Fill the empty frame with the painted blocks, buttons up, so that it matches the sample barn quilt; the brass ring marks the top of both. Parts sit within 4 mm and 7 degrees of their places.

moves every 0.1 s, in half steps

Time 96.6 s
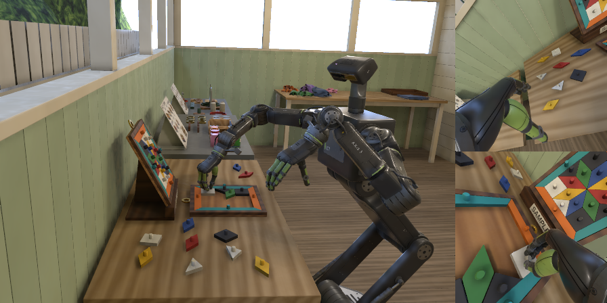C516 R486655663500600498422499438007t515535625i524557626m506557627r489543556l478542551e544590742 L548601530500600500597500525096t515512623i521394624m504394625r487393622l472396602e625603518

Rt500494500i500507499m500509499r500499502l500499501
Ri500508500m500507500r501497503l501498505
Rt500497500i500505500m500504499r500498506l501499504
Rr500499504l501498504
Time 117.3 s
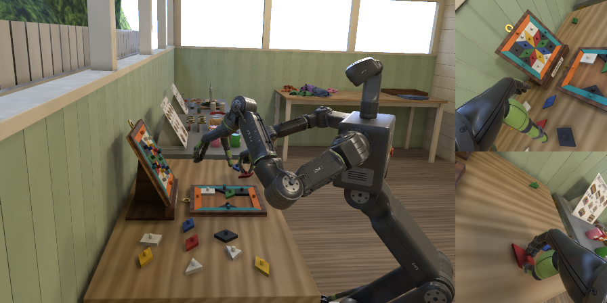C516 R529657728500600498411501545019t515530624i523563625m506563625r490540566l479539560e622591743 L493601580500600500590499457096t515512623i521394624m504394625r487393622l472396602e544602521

Rt500504500i500495500m500495500
Rt500504500i500495500m500495500
Rt500504500i500495500m500495500
Rt500499500i500495500m500499500
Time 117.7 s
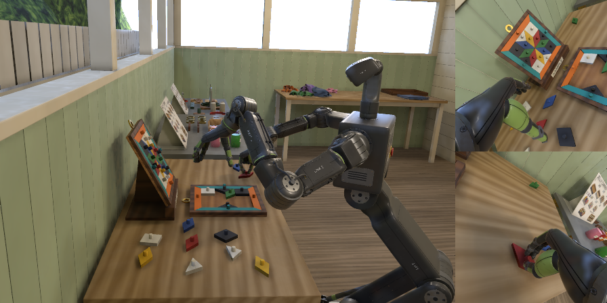C516 R529658728500600498411501546009t515534625i524557626m506557626r490540566l479539560e622591743 L493601580500600500590500456096t515512623i521394624m504394625r487393622l472396602e544602521

Rt500502499i500499499m500499499
Rt500507498i499498499m500497498r500500499l500500499
Rt501511497m500496498r500500497l501500497
Rt501509498i499497499
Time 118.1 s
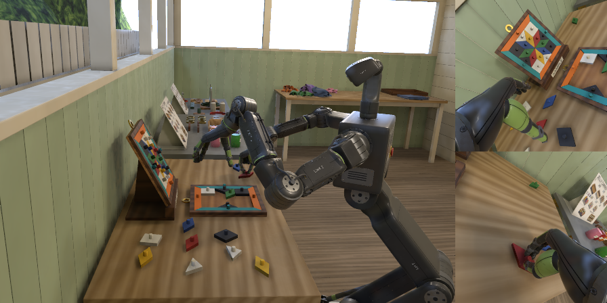C516 R529658728500600498411501546007t515535624i523557626m507556625r490540565l479539558e622591743 L493601580500600500590500456096t515512623i521394624m504394625r487393622l472396602e544602521

Rr500500497l501501497
Ri499496498r500500497l501500497
R503494500r500500497l500500498
R503474500t500507498r500500497l500500498
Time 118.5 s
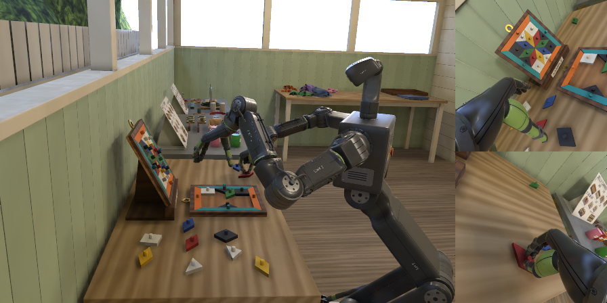C516 R529658728500600498411501546007t515535624i523557625m507556625r490540561l479539555e622591743 L493601580500600500590500456096t515512623i521394624m504394625r487393622l472396602e544602521

R500452497500498500500
R495446484500492500500i500496499r500501498l500501498
R488450469498484501500e492476499
R478462446497472502500r500501498l500501499e484480492
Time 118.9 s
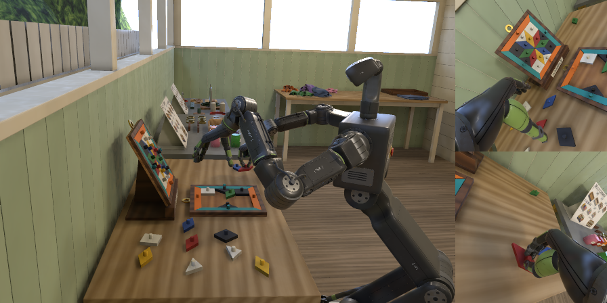C516 R528647725499600498408500540007t515535624i524557625m507556625r490541559l479540553e622586743 L493601580500600500590500456096t515512623i521394624m504394625r487393622l472396602e544602521

R470472427495462504500r499501499l500501499e472488487
R465486410495454504500
R462494403494450502500r500501499
R459498400492448503500
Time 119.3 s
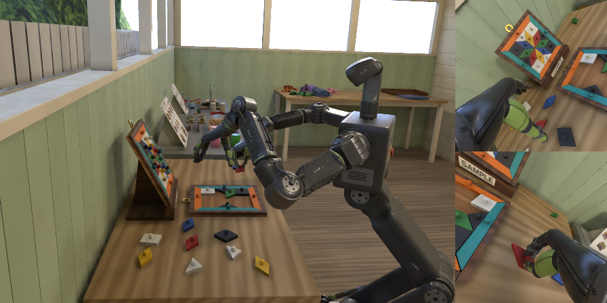C516 R520644706499600494400499508007t515535624i524556625m507556625r490542558l478541552e614586740 L493601580500600500590500457096t515512623i521394624m504394625r487393622l472396602e544602521

R459498400492448503500
R460500401491448502500t501508498
R460498401491448502500t501509497m499496498e437518453
R459498400493448501500t501510497i499495498m499495498r499501499l500501499
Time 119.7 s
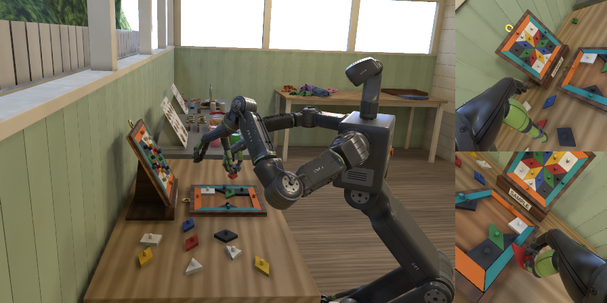C516 R511644683501599488405497469006t515535624i524557625m506556625r490542557l478541552e601590731 L493601580500600500590500456096t515512623i521394624m504394625r487393622l472396602e544603521

R459498403493450501500t501509497
R466500412494456499500
R472498425496462501500
R478498443496470501500
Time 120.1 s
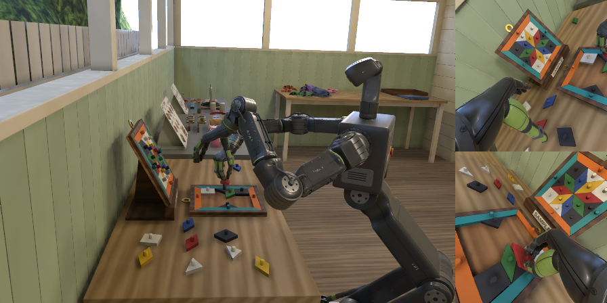C516 R502644664506599485421496439006t516536624i524556625m506555625r489543556l478542551e587595715 L492601580500600500590499457096t515512623i521394624m504394625r487393622l472396602e543603521

R485500458497476500500
R492502473498484501500
R498508484498492501500t500507498m500497499
R501518494t500506498i499496499m500498499
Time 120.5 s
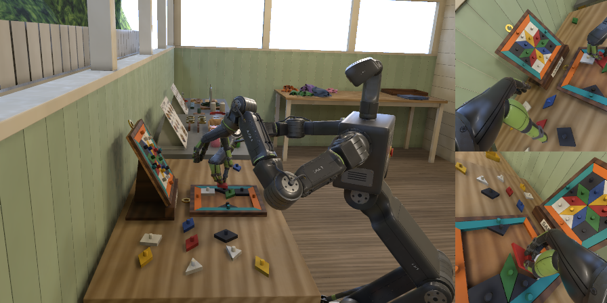C516 R499645657508598484430494429006t516535624i524556625m506556625r489543556l478542551e582598707 L493601580500600500590499456096t515512623i521394624m504394625r487393622l472396602e543603521

R502520499l501499501
R501516502500500500500r500500501
R503508500
R504504499
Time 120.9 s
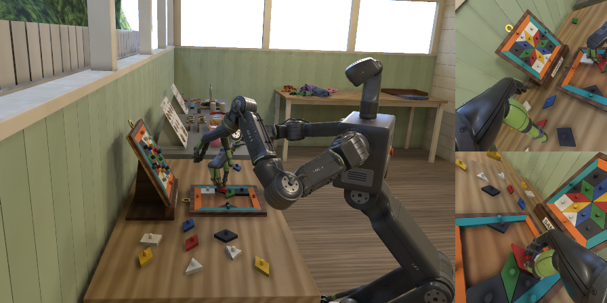C516 R499649656509598484430494429006t515535624i524556625m506556625r490543557l478541552e582600706 L493601580500600500590500456096t515512623i521394624m504394625r487393622l472396602e543603521

hold
hold
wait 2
R500498503
R500498503500504503500
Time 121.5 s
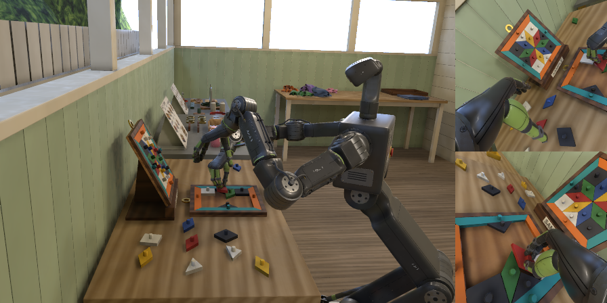C516 R499649657509598484430494429006t515535624i524556625m506556625r490543557l478541552e582600705 L493601580500600500590500456096t515512623i521394624m504394625r487393622l472396602e543603521

R501498502
R501498504
R501500504500502500500
R501502502
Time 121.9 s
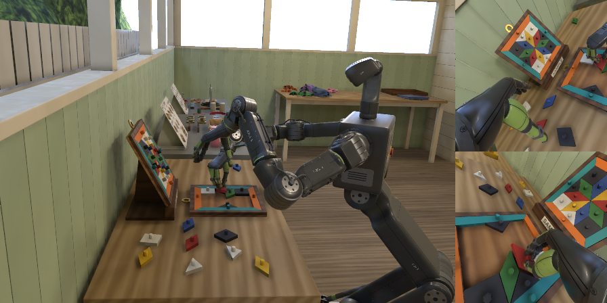C516 R499650657507598483428494431006t515535624i524556625m506556625r490543557l478541552e583601706 L493601580500600500590500456096t515512623i521394624m504394625r487393622l472396602e543603521

R501504504
R499506508
R499506511
R497506512
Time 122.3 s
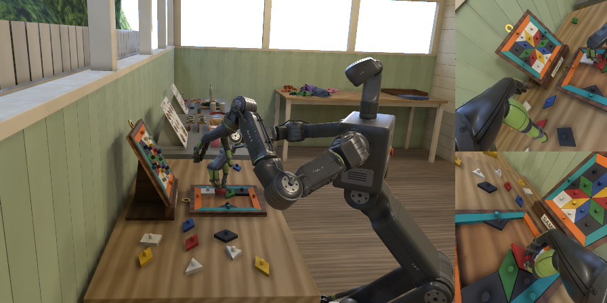C516 R498651658507598483428494431006t515535624i524556625m506556625r490543557l478541552e582602705 L493601580500600500590500457096t515512623i521394624m504394625r487393622l472396602e543603521

R499506506505500503500e499492498
R503506500512500506500
R506506498517500509500
R508506494517500509500i498495498
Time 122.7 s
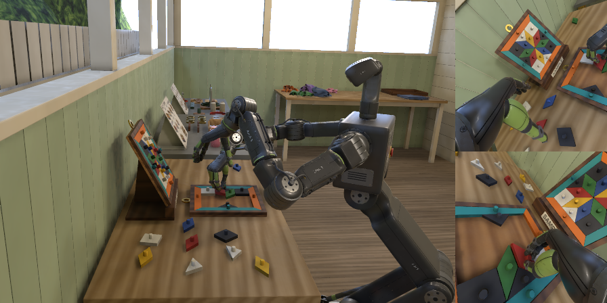C516 R497654659504600491428496430006t515535624i524557625m506556625r490543557l478541552e583600706 L493601580500600500590500456096t515512623i521394624m504394625r487393622l472396602e543603521

R508506494513500507500
R506506495509500505500
hold
hold
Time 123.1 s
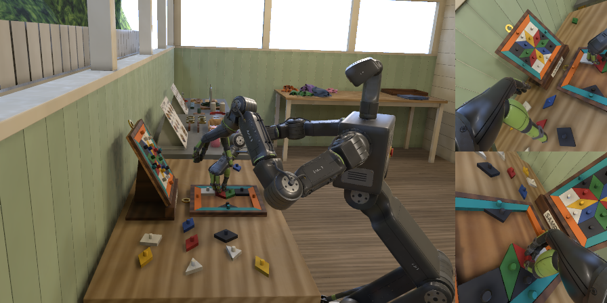C516 R498655658500600499428499430006t515535624i523556625m506556625r490543557l478541552e583598707 L493601580500600500590500456096t515512623i521394624m504394625r487393622l472396602e543603521

R503498500
hold
hold
hold
Rt500503499i500498499m500499499
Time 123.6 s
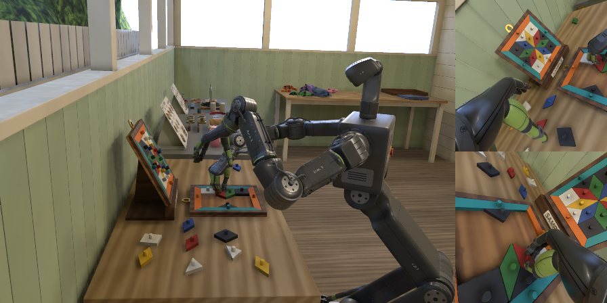C516 R498655658500600499428499430006t515535624i523556625m506556625r490543557l478541552e583599707 L493601580500600500590500456096t515512623i521394624m504394625r487393622l472396602e543603521

Rt500499500i500499500m500499500
Rt500498500i500502500m500502500
Rt500496500i500504500m500505500
Rt500495500i500508500m500509500r500500502l500499502
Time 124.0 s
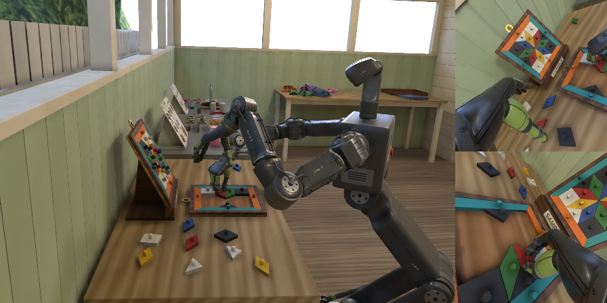C516 R498655658500600499428499430010t515533624i524558625m506557625r490543557l478541552e583599707 L493601580500600500590500456096t515512623i521394624m504394625r487393622l472396602e543603521

Rr500498504
Rt500498500i500504500r500500504l500498505
Rr500498505
Rr500499504l500500503
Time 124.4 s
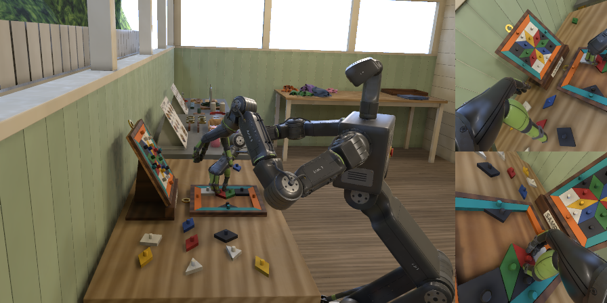C516 R498655658500600499428499430021t515529624i524565625m506565625r490542562l478539556e583599707 L493601580500600500590500456096t515512623i521394624m504394625r487393622l472396602e543603521

Rr500498503l501500502
Rr500500502l501500502
hold
Rr500500501l500500501
hold
Li501500500r500508501l500501501
Li502500500m501500500r500538496l502520507
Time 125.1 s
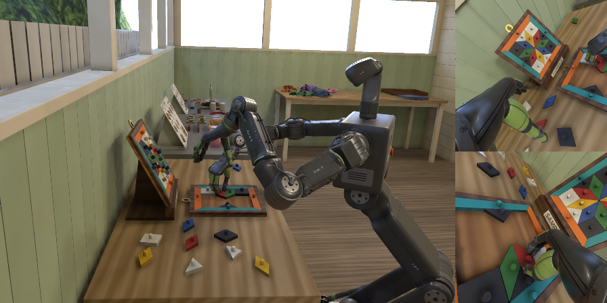C516 R498655658500600499428499430022t515528624i524565625m506565625r490540566l478539559e583599707 L493601580500600500590500457096t515512623i521394624m504394625r487395622l472396602e543603521

Li502500500m502500500r502563471l505552498
Lr502553450l507562471
Lr502526452l505540452
Lr501504474l502513464
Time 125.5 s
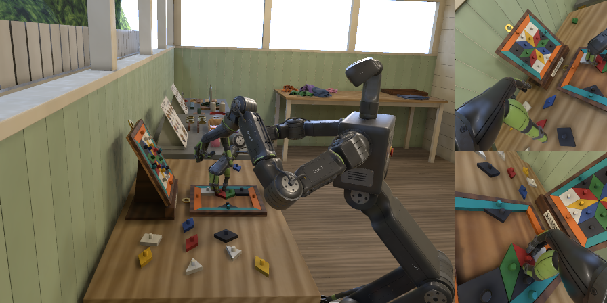C516 R498655658500600499428499430022t515528624i524565625m506565625r490540566l478539559e583599707 L493601580500600500590500457096t515512623i523394624m506394625r489460576l479462578e543603521

Ll500500483
Lr500499497
R503486500t500495500i500505500m501505500 L500500500t500489501i500515501m500512500r500500498l500499497
R503466500 L495504497500498500500t500488501
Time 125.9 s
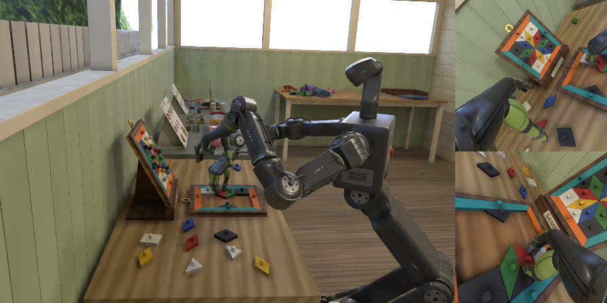C516 R498655658500600499428499430023t515528624i524566625m506566625r490540566l478539559e583598708 L492601580500600500590500456096t515510624i523399625m506397625r490460566l478461561e543603521

R508450507500502500500m500504500 L487512493500494500500t500486501i501512500m500512500
R522444518500508500500 L479520489500492500500t500488500i501511500m500512500
R542446533500518500500 L470526485500490500500t500488500i500512500m500512500l501500500
R561452549500526500500e551450574 L466530483498488501500t500488500i500512500m500512500
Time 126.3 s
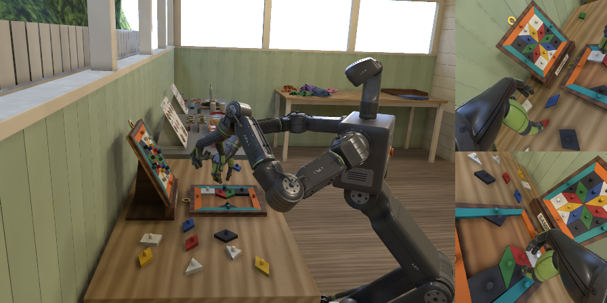C516 R503644662500600499424499435031t515524624i524570625m506570625r490540566l478539559e587591715 L487606577501600500592499462062t515492624i524417626m506414625r490460566l478461560e545604520

R577458562500532500500 L464530483500488503500t500489500i500512500m500512500
R587462572500536500500 L464532483501488502500t500490500i500505500m500512500
R592466575499538498500 L464532483500488500500t500491500i500505500m500505500
R595468575499540498500 L462534481498488501500t500498500i500503500m500505500
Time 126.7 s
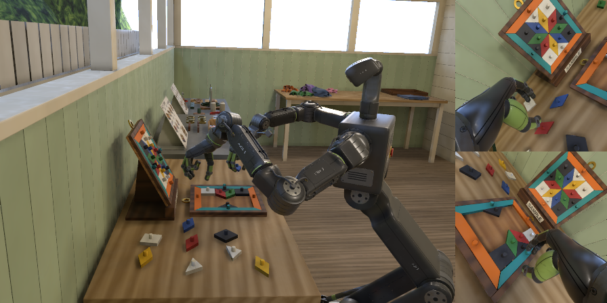C516 R521636677499600499409499458031t515524624i524570625m506570625r490540566l478539559e604582733 L479613573501600500595499470038t515480625i524427626m506427625r490460566l479461560e545606520

R595468575499540498500e595470555 L462532481500488503500t500497500
R592468575499540498500e598472547 L462532481501488502500t500497499i500503499m500504499
R593468577500540500500 L462532481500488500500t501486497i499507498m500507498r500499498l500500498
R593470577500540497500 L464532483498488501500t500499500i499500500m501500500r500499500l500501500
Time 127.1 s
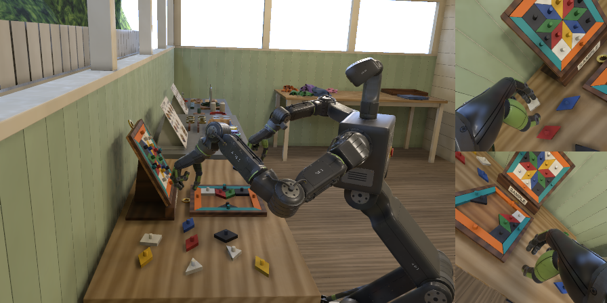C516 R538630691498600498401498483031t515524624i524570625m506570625r490540566l478539559e627577744 L471620570501600500598500478030t515476624i524431625m506431625r490460566l479461560e545609522

R593468579500540497500 L462532484500488503500i500498501r500500501l500501500
R593468579500540497500 L462532481500488500500l500500501
R595466578500540497500 L462532481500488500500
R593468577500540497500 L464532483500488503500
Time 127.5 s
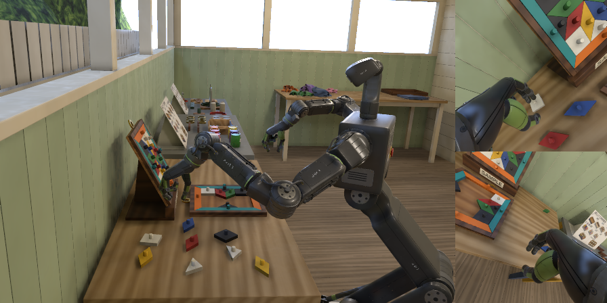C516 R561623710498600499401499517031t515524624i524570625m506570625r490540566l478539559e651577748 L461629565501600500599499488031t515476624i523430625m507431625r490460566l478461560e544611525

R592468578500540497500 L462532481500486503500
R592468578500540497500 L462532481500486500500
R593468577500540497500 L462532481498488501500
R595468578500542497500 L462534481498488501500
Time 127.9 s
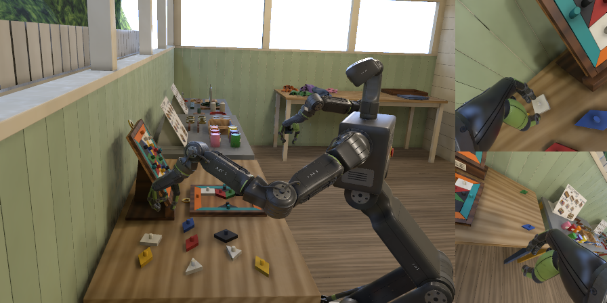C516 R578617724498600499409499542031t515524624i524570625m506570625r490540566l478539559e674582746 L453635561501600500600499497031t515476624i524430625m507430625r490460566l478461560e541613529

R588470573500538497500 L465532482500488503500
R578474563499532498500 L469534484501490502500
R565478553500528497500 L474538487500492500500
R551482542500522497500 L480540490498494501500
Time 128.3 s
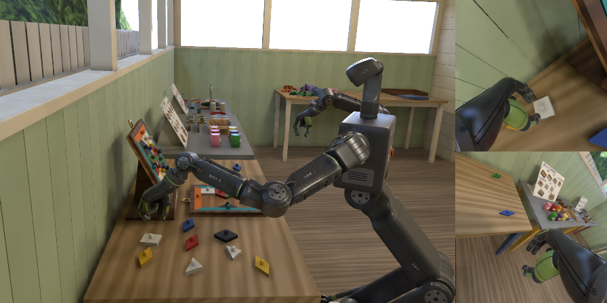C516 R597611740498600499426499567031t515524624i524570625m506570625r490540566l478539559e688587740 L445645557501600500600499505031t515476624i524430625m507430625r490460566l478461560e539615534

R535486528500514497500 L487538493
R524490517502508499500 L493532495501498502500
R512494509500504500500 L498522497501498502500
R505498503500502500500 L499514498
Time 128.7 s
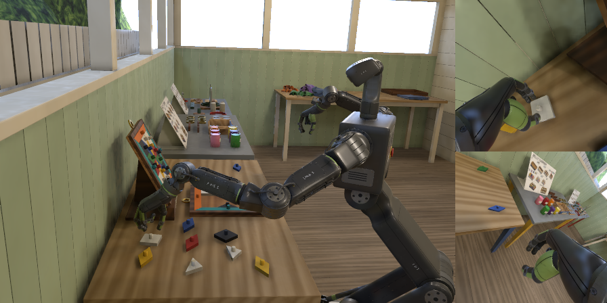C516 R603609744499600499431500572031t515524624i524570625m506570625r490540566l478539559e692588738 L443652556500600501600500507031t515476624i524430625m507430625r490460566l478461560e539617536

L500506500
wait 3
L502498499
hold
hold
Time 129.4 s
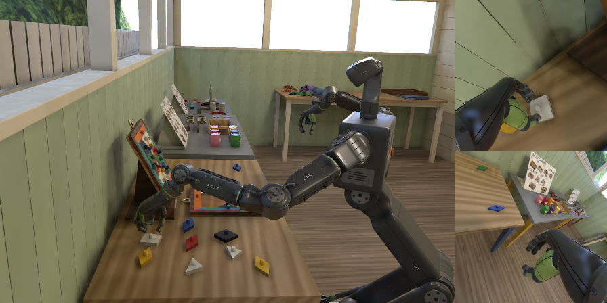C516 R603609744499600499431500572031t515524624i524570625m506570625r490540566l478539559e692588738 L443653556500600500600500507031t515476624i524430625m507430625r490460566l478461560e539617536

hold
hold
L503496500
L503494500
L502496499
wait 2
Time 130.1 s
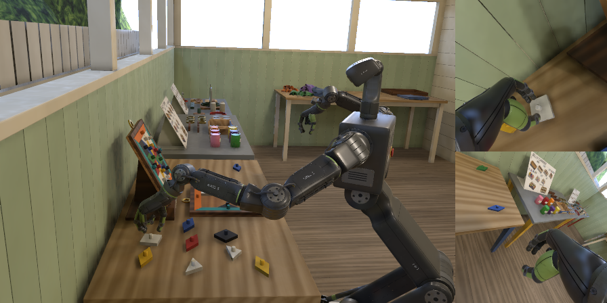C516 R603609744499600499431500572031t515524624i524570625m506570625r490540566l478539559e692588738 L443653556500600500600500507031t515476624i524430625m507430625r490460566l478461560e539617536

L498504501499500498500t500495500i500505500m500505500
L496512501
L497520500t500495500i500506500m500505500
L500522500t500496500i500506500m500505500
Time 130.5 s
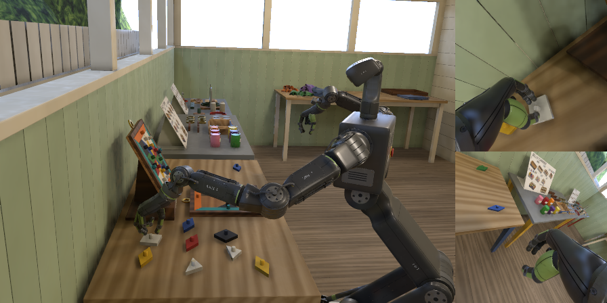C516 R603609745499600499431500572031t515524624i524570625m506570625r490540566l478539559e692588738 L442656556501600500600499507021t515471624i524435626m507435625r490460566l478461560e539618537

L502514499t500496500i500506500m500505500
L502506499t500496500i500506500m500505500
Lt500496500i500506500m500505500
Lt500496500i500506500m500505500
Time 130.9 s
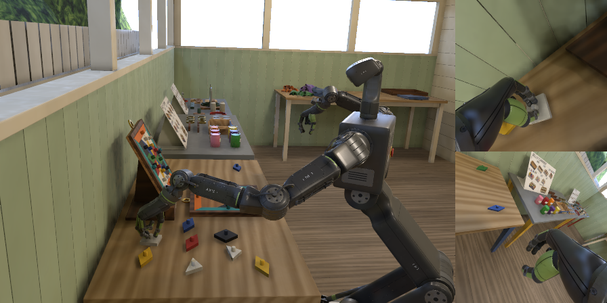C516 R603609744499600499431500572031t515524624i524570625m506570625r490540566l478539559e692588738 L442658556501600500600500507010t515467624i524442626m507441625r490460566l478461560e539619538

Lt500495500i500502500m500505500
Lt500499500i500502499m500501500
Lt500494498i499504498m499502498r500500499l500500499
Lt501490497i499507498m499504498r500500497l501500497
